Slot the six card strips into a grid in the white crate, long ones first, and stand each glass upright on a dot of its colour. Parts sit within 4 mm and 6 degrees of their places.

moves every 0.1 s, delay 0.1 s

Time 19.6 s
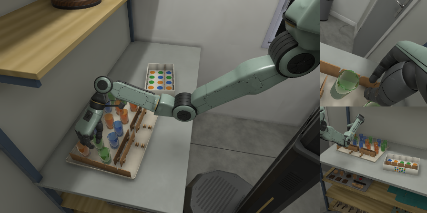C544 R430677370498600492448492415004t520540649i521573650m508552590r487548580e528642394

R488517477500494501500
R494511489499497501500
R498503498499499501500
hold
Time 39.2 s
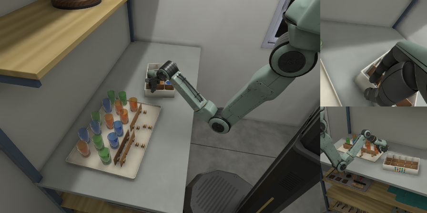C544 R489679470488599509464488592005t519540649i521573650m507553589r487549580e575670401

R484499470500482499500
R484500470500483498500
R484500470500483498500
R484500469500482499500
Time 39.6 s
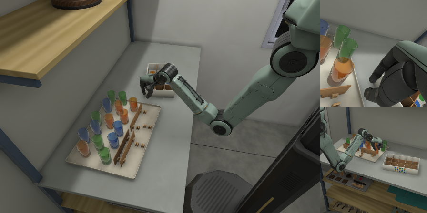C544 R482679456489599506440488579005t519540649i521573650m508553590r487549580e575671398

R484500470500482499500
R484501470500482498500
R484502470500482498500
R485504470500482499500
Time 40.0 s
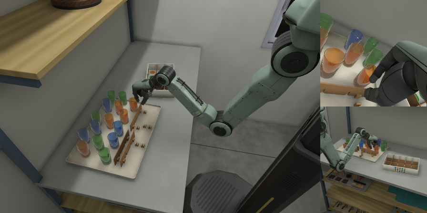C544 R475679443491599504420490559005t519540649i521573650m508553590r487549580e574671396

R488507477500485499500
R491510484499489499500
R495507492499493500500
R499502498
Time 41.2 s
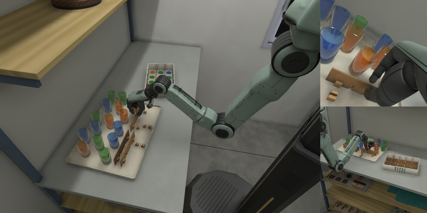C544 R470691433492600502409492540003t519540649i521573650m508553590r487549580e576672394

R500503501t500505500i501495500
Rt500504500i500495500
Rt500504500
Rt500504500i500495500
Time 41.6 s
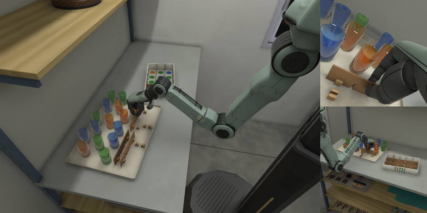C544 R470692433492600502409492540000t520546649i522567650m507553590r487549580e577672394

Rt500501499i500498499
Rt500504498i501495498m500500498r500500499
R500499500t501508497i502492497m500500496r500500496
R500487500500501500500t501510497i502491497
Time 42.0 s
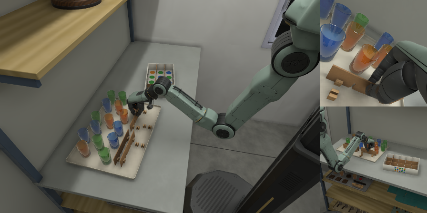C544 R470692433492600502409492541000t520547648i522565650m508553589r487549579e577672394

R501473501500503500500m501500496r500500496
R503464506500509500500i501491497m501500496r500500497
R505462514500515499500r500500497
R509467523501518499500m500500496r500500497
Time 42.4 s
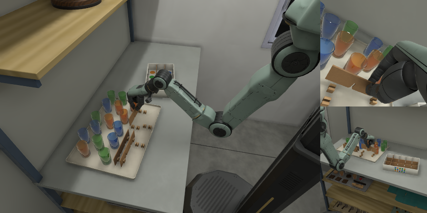C544 R471680435492600503413492549000t520548648i523565650m508553583r487549574e573671395

R512474531501518499500m500500496r500501497
R515482537500518499500
R516489540500518499500m500500497r500501497
R516494541501518499500m500500497r500501497
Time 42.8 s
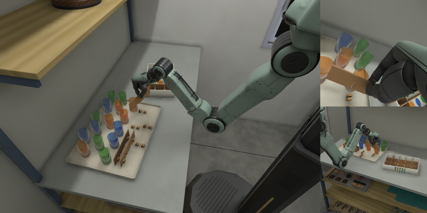C544 R477669449494600505430492571000t520548648i522565650m508553579r487550571e567668399

R516498540501518498500
R516499541501518499500m500501498r500501498
R517500541501518499500
R517500541501518499500
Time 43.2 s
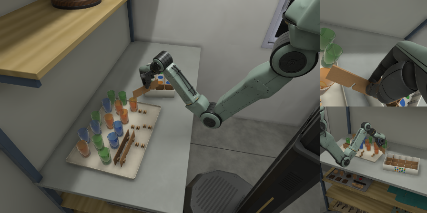C544 R484668468497600506452493588000t520548648i522565650m508554576r487551568e564666404

R517500541502517499500
R517500541502517499500
R516499541501518499500
R516500540501518499500
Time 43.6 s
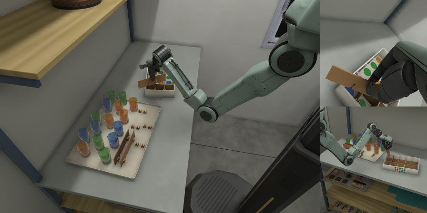C544 R492668486500600508478492597000t520548648i522565650m508554576r487551567e562663411

R516501541501518499500
R516502541501518499500
R516503538501517499500
R513507530501514499500
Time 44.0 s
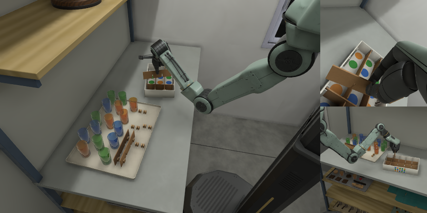C544 R500669504504600507505492600000t520548648i522565650m508554576r487551567e558657420

R509510522501511499500
R504507511501506500500
hold
hold
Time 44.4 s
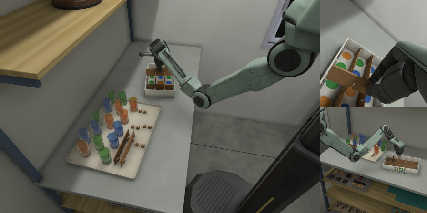C544 R503672512505600507519492598000t520548648i522565650m508554576r487551567e556654425

hold
R500507500502500500500
R501514500503500500500
R501514499502500500500
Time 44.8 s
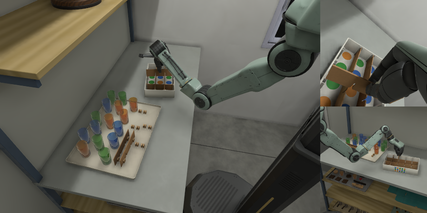C544 R503674512505599509519490598000t520548648i522565650m508554576r487551567e557655424

R500509499
R499507500501500501500
R499506500
R500507500500500502500
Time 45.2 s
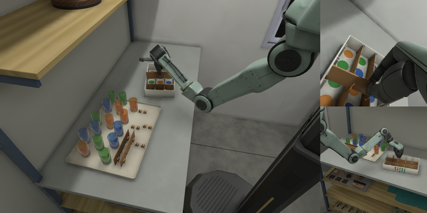C544 R503678512504599511519488597000t520548648i522565650m508554576r487551567e559657422

R502508500500500503500
R503511500500500503500t502509497r500501500
R502515500500500502500
R501519500500500501500
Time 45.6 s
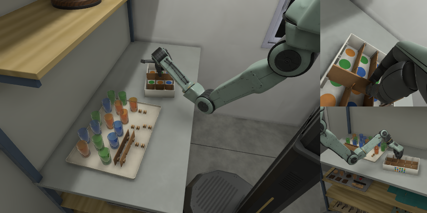C544 R504682512501599511519489597000t520548648i522565650m508554576r487552567e561658421

R500520500
R500519500
R501518500
R501514500
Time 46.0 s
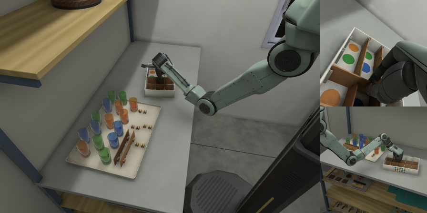C544 R504690512500599511519489597000t520548648i522564650m508554576r487552567e563660419

R500511500
hold
R500505500
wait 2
R500503500t501504499i500496499
R500502500t500499500i500499500
R500502500i500501500
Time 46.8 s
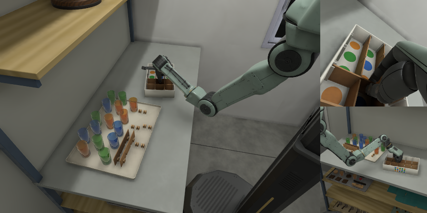C544 R504692512500599512519489597000t520548648i522565650m508554576r487552567e564661419

Rt500499500
Ri500501500
R500500500t500499500i500501500
Rt500495500i499505500m500500501r500500501
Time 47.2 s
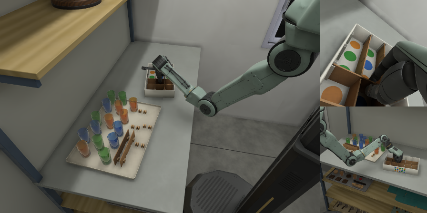C544 R504692512500599511519489597000t519546648i522566650m508554576r487552567e564661419

Rt500493500i499507499m500501504r500498505
R500498500i499506500m500499508r500499506
R499488497500499500500t500497500m500496507r500499506
R498477493500497501500m499498507r500499506
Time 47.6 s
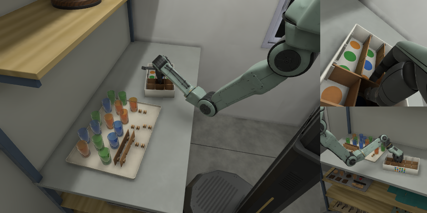C544 R504692512500599511519489598005t519540648i521573650m508554582r487551572e564661419

R494478477500492502500m499500506r500498505
R489486460500488502500r500498505
R487493451500486502500
R486496449500485502500m500500501
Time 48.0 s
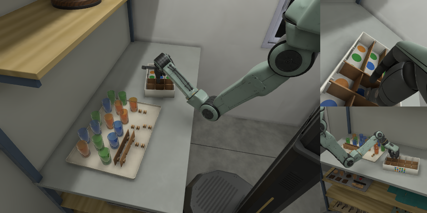C544 R500683499496599512506489599005t519539648i521573650m508552589r487549579e566663414

R486498450500485502500
R486499450500485502500m500500501
R486500450500485502500
R486501450500485502500
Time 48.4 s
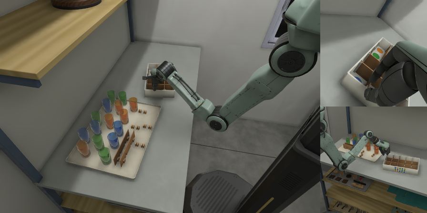C544 R493682477490599511483487598005t519539648i521573650m508552589r487548580e572669403

R486501450499485503500
R486500450499485503500
R486501450500485502500
R486501450500485502500
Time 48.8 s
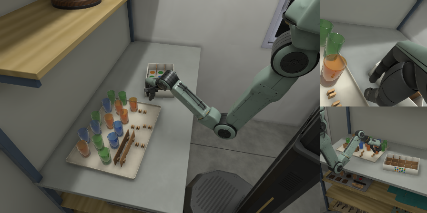C544 R487682455484598509462485592005t519539648i521573650m508553590r487548580e579672394

R486501450499484503500
R486501450499484503500
R486501450500485502500
R486501450500485502500
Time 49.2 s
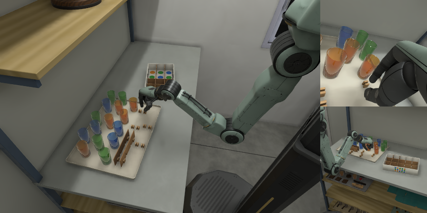C544 R480682433479598506443483580005t519539648i521573650m508553590r487548580e585674388

R485501450499485503500
R485500450499485503500
R486501451500485502500
R486501450500484502500
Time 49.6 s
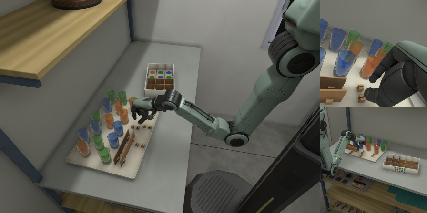C544 R474682410475597501427480565005t519539648i521573650m508553590r487548580e588675385

R486501450500484503500
R486501452499485503500
R488502459499488502500
R490503468499490502500
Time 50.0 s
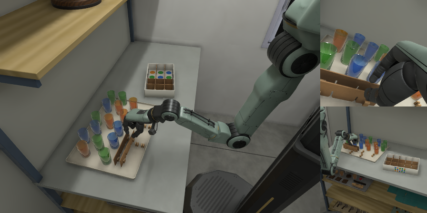C544 R467682389472596496415477547005t519539648i521573650m508553590r487548580e588675383

R494503482499494501500
hold
R500500500
hold
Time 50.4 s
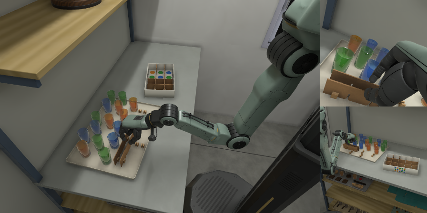C544 R465683382472596494412477541005t519539648i521573650m508553590r487548580e587675382

R500501500
R500508499500499500500
R501515499
R501517500
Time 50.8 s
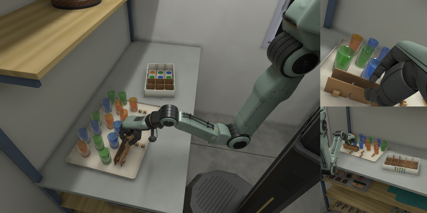C544 R465685382472596493412477540005t519539648i521573650m508553590r487548580e588675382

R500516500i500498500
R500512500t500504500i501495500
R500509500i501495500
R498504501i501494500
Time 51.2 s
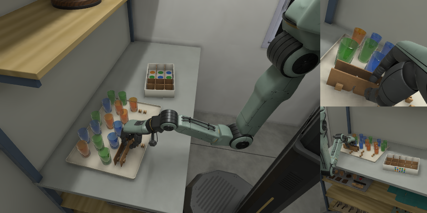C544 R465692382472596493412477540002t519541648i522570650m508553590r487548580e590675382

R497501501t500503500i500495500
Rt500503500i500495500
Ri500495500
Rt500504500
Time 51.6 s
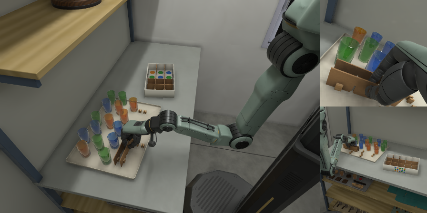C544 R464692382472596493412477540000t520545648i522565651m508553590r487548580e590675382

Rt500501500i501496499
R500499500t500506498i501494498m500500497r500500498
R500486501500501500500t501510496i501491496m500500496r500500496
R500471503500503500500t501511496i501492497
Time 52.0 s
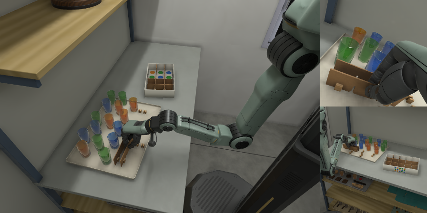C544 R465692382472596493412477541000t519544649i522562650m508553588r487548579e590675382

R504461514499507499500m500500496r500500496
R508461528499511498500t501511497i501496498m500500496r500500497
R510469540499513498500r500500497
R512478548499514498500m501500496r500501497
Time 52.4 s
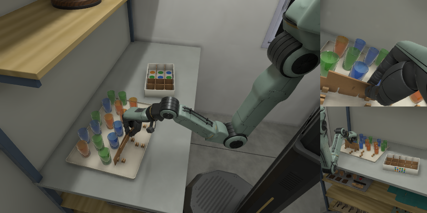C544 R467675391472596495417478552000t519543649i523560649m508553583r487548574e584674382

R513485551499514498500
R514490552499514498500m500500496r500501497
R515494554500514498500
R514495554500514498500t502511496m500500497r500501497
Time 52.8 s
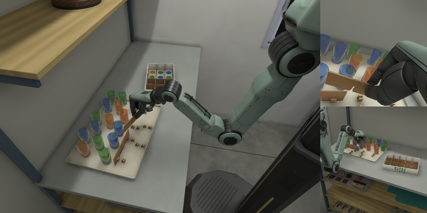C544 R473669413474596499429482568000t519543649i523560649m508553579r487550571e580673386

R514497554499514498500
R514499554499514498500m500501498r500501498
R514500554500514498500
R514500553500514498500
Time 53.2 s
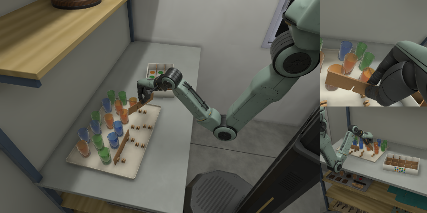C544 R480668438476597502445485582000t520543648i523560649m508553576r487551568e577672391

R514500553500514498500
R514500554500514498500
R514500554500514498500
R514500554500514498500
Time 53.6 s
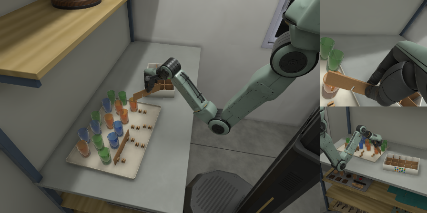C544 R486668462480598505463488592000t520543648i523559649m508554576r487551568e573670398

R514500553499514498500
R514500553499513498500
R514500554500513498500
R514500553500514498500
